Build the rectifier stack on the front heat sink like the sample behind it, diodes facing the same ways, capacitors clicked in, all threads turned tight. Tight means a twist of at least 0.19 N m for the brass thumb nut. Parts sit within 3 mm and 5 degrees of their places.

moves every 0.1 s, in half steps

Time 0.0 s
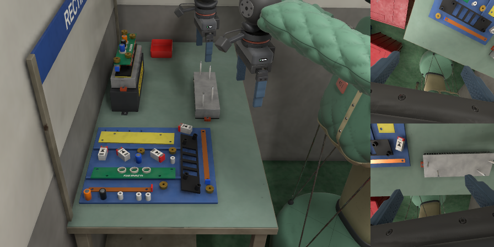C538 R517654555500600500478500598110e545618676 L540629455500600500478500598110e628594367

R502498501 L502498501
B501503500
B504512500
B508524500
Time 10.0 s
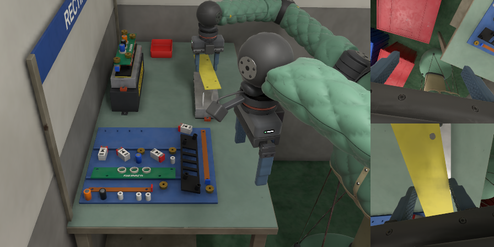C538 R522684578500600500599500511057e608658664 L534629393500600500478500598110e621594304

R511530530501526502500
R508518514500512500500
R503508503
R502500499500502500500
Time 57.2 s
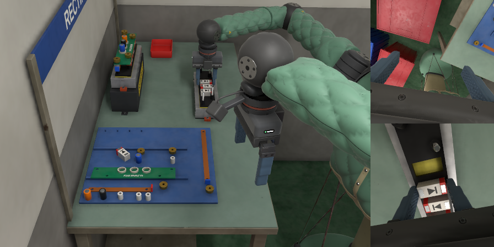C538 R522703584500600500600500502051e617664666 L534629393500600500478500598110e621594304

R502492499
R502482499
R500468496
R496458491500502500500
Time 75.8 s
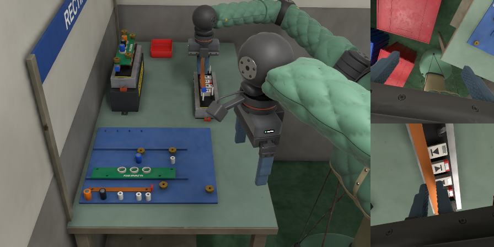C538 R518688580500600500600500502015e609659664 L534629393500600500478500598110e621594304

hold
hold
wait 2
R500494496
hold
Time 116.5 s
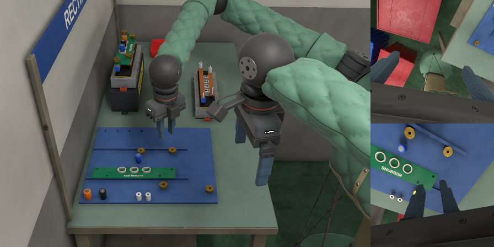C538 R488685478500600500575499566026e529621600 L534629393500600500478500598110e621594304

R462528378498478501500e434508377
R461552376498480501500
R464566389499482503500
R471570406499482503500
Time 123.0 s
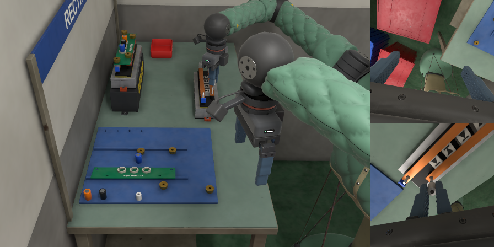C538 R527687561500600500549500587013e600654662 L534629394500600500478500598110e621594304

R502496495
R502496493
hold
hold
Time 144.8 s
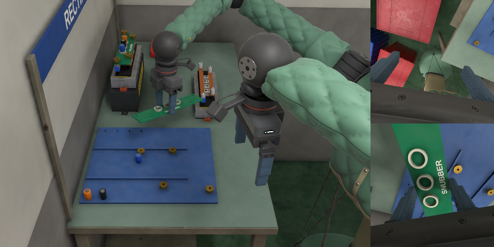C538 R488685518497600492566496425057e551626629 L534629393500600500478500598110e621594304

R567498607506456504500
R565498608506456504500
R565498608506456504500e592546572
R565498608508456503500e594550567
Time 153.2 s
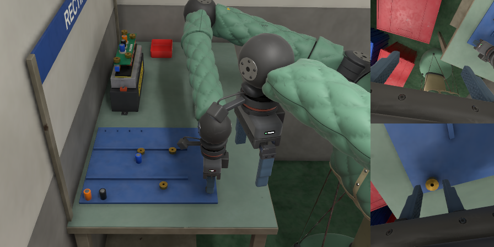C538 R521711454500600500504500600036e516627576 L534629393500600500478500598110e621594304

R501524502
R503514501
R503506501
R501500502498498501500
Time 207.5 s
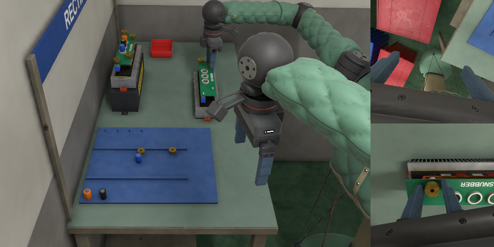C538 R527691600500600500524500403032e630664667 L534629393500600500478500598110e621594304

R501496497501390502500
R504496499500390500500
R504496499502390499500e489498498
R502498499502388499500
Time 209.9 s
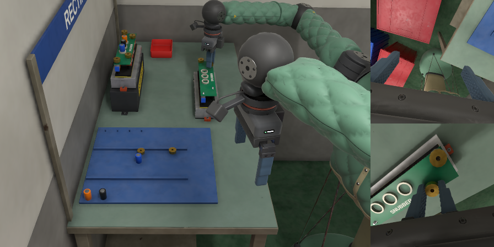C538 R527691600500600501546500589022e629665667 L534629394500600500478500598110e621594304

R503498497498614501500e493496498
R504498499500612500500
R503498497500612500500
R503498497500612500500e489500498
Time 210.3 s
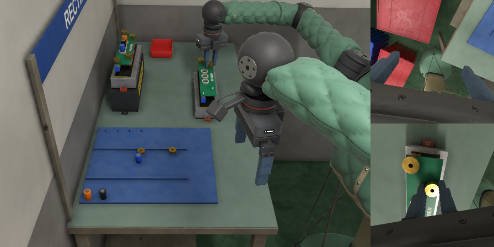C538 R527691600500600501593500537022e629664667 L534629394500600500478500598110e621594304

R503498497498614501500
R503498497498612501500
R503498497500612500500e491498499
R503498497500610500500
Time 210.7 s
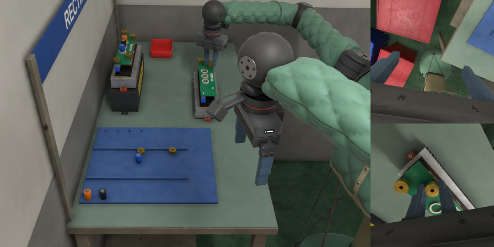C538 R527691600500600500585500447022e629665667 L534629393500600500478500598110e621594304

R501498497500610500500
R501498497500614500500e491496499
R501498497501612502500
R501498497501614502500
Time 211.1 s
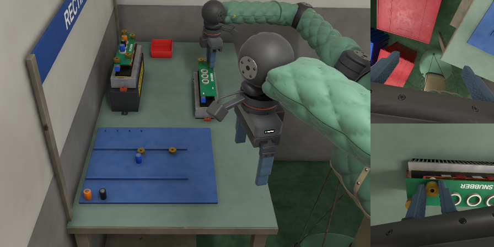C538 R527691600500600500519500402022e629664667 L534629393500600500478500598110e621594304

R501498497501610502500e496498501
R501498497501610502500
R501498497500610500500
R501498497500610500500e496500501
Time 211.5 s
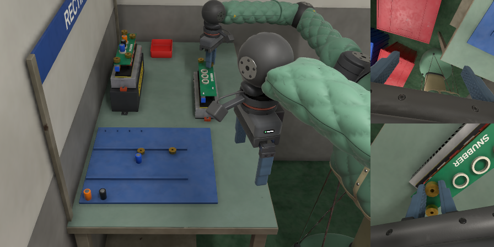C538 R527691600500600500450500413022e630663667 L534629393500600500478500598110e621594304

R502498499500612500500
R502498499500614500500
R502498499500612500500e493500498
R502498499500612500500
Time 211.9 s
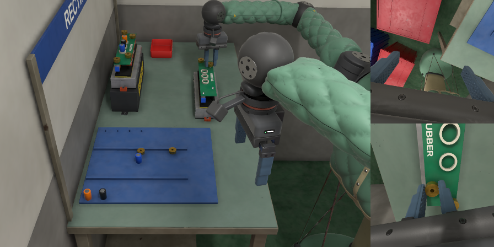C538 R527691600500600500401500488022e630664667 L534629393500600500478500598110e621594304

R502498499500610500500
R502498499500600500500
R502498499500582500500e494502500
R502498499500556500500
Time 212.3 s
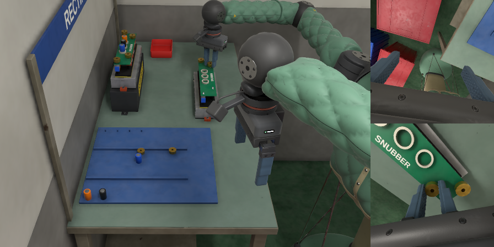C538 R527691600500600500414500550022e630663667 L534629393500600500478500598110e621594304

hold
hold
hold
R504498499500500500510
hold
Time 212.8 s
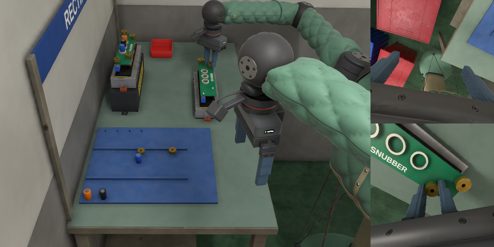C538 R527691600500600500424500565022e630664667 L534629393500600500478500598110e621594304

hold
hold
R501496497501494502500
R501496497501470502500
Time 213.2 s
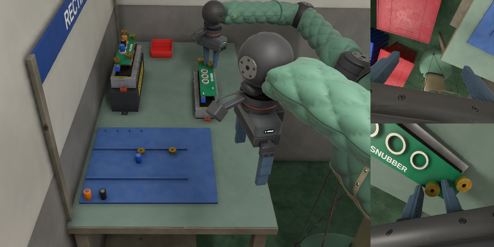C538 R527691600500600500423500564032e630664667 L534629394500600500478500598110e621594304

R502496499500442500500
R502496499500416500500
R502496499500398500500e494502500
R504496499501390502500
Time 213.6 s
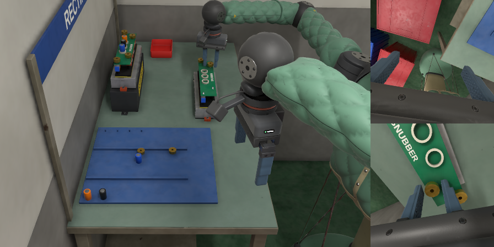C538 R527691600500600499401500512032e630664667 L534629393500600500478500598110e621594304

R502496499501390502500
R504496499502388499500e486502497
R501496497502390499500
R501496497501388502500
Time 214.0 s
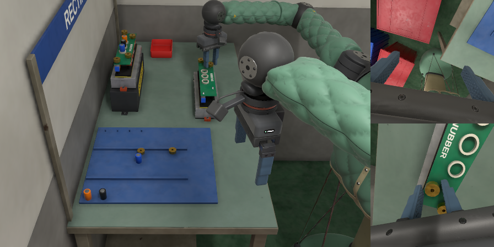C538 R527691600500600500423500436032e630664667 L534628393500600500478500598110e621594304

R504498499500390500500e496500501
R504496499500388500500
R502496499500390500500
R502494499501388502500e493502498
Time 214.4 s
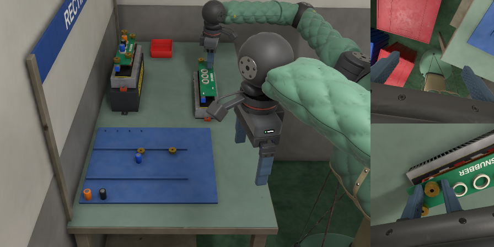C538 R527691600500600500493500400032e630664667 L534628393500600500478500598110e621594304

R502496499501388502500
R501496497500390500500
R503498497502388499500e489498498
R504498499500388500500
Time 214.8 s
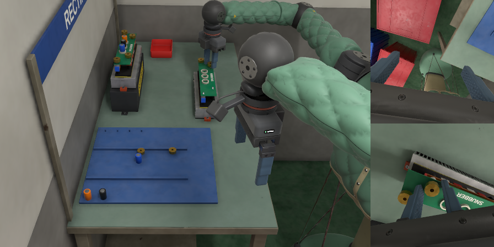C538 R527691600500600500569500427032e629665667 L534629393500600500478500598110e621594304

R502496499500390500500
R502498499500388500500e489502498
R501496497501390502500
R502496499501388502500
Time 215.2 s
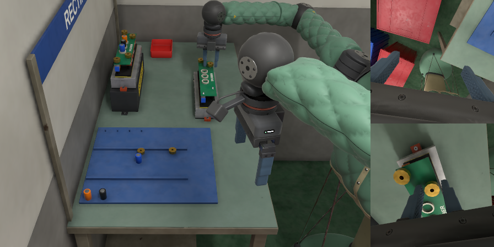C538 R527691600499600500600501499032e630665667 L534629393500600500478500598110e621594304

R502496499500388500500e489498498
R502496499500390500500
R502496499500390500500
R504496499502388499500e489498498
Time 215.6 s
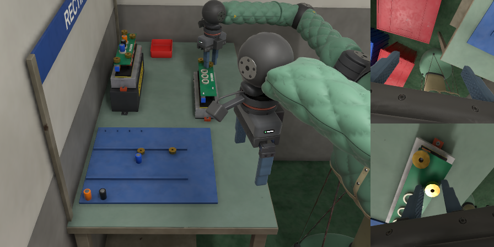C538 R527691600499600500569501573032e630665667 L534629394500600500478500598110e621594304

R503496497502394499500
R501496497501408502500
R502498499500430500468
R504496499500462500500
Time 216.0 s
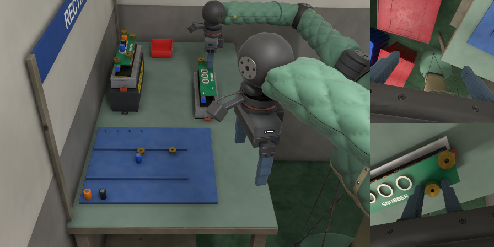C538 R527691600499600500514500599032e630665667 L534629393500600500478500598110e621594304

hold
hold
R501496497500506500500
R501496497500530500500e492506501
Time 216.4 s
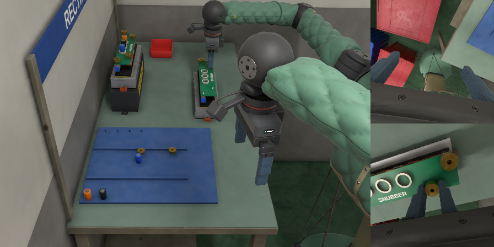C538 R527691600500600500505500600022e630665667 L534629394500600500478500598110e621594304

R501496497500558500500
R501496497500586500500
R501496497500604500500
R502496499500612500500e494500500
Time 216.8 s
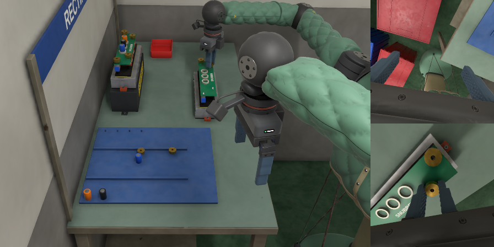C538 R527691600500600500558500582022e630665667 L534628394500600500478500598110e621594304

R502496499500612500500
R502496499500612500500
R502496499500610500500
R502496499500612500500e494498500
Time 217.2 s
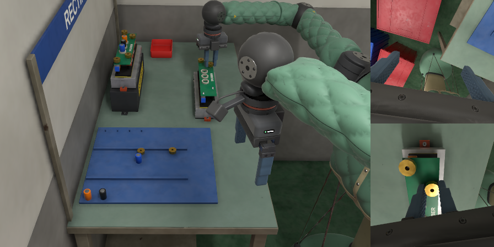C538 R527691600500600500599500514022e630664667 L534629393500600500478500598110e621594304

R502496499500614500500
R502496499500612500500
R502496499500612500500e494498500
R504496499500610500500
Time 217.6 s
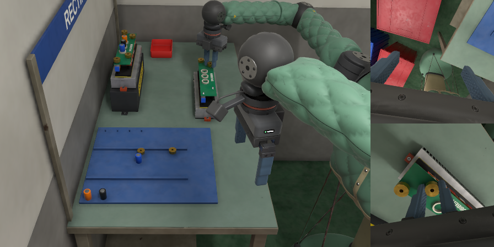C538 R527691600500600500578500437022e630664667 L534629393500600500478500598110e621594304

R504496499500610500500
R504496499500610500500e494500500
R504496499500610500500
R504496499500612500500
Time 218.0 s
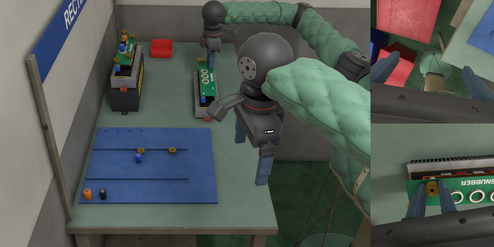C538 R527691600500600500518500402022e630664667 L534629393500600500478500598110e621594304

R503496497500610500500e494498500
R503496497500610500500
R503496497500610500500
R503496497500610500500e494500500
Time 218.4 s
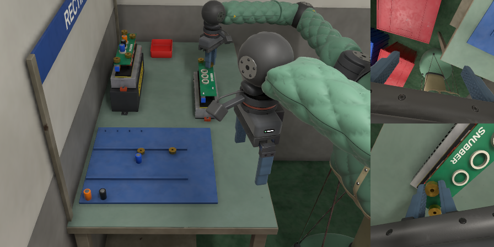C538 R527691600500600500433500426022e630663667 L534629394500600500478500598110e621594304

R503496497500612500500
R503496497500610500500
R503496497501608502500e496500501
R503496497501610502500
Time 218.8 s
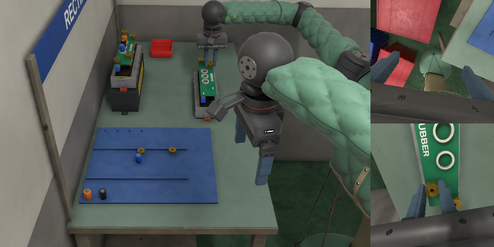C538 R527691600500600500401500488022e630664667 L534629394500600500478500598110e621594304

R503496497498606501500
R503496497498590501500
R501496497500570500500e494502500
R501496497500540500500
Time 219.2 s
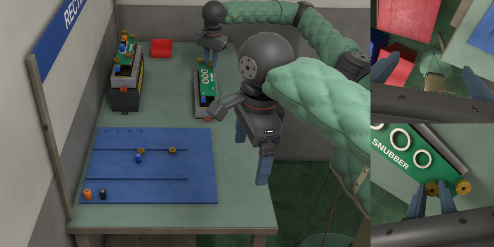C538 R527691600500600500420500560022e630664667 L534628393500600500478500598110e621594304

hold
hold
hold
R501496497500500500510
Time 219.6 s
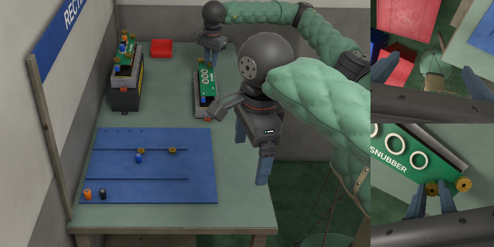C538 R527691600500600500424500565022e630664667 L534629394500600500478500598110e621594304

hold
hold
hold
R504496499500492500500
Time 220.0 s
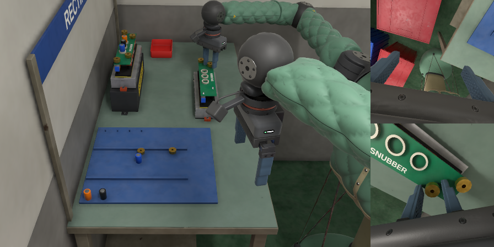C538 R526691600500600500424500565032e630664667 L534629393500600500478500598110e621594304

R504496499500470500500
R504496499501442502500
R502496499501414502500
R502498499500398500500e494502500
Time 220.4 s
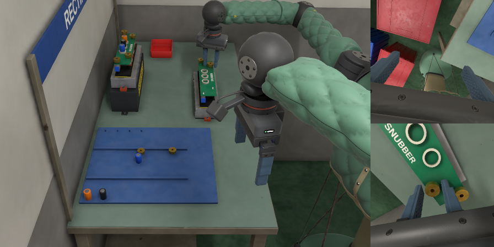C538 R527691600500600500402500521032e630663667 L534629393500600500478500598110e621594304

R502498499500390500500
R502496499500390500500
R504496499500388500500e490500497
R503496497501390502500
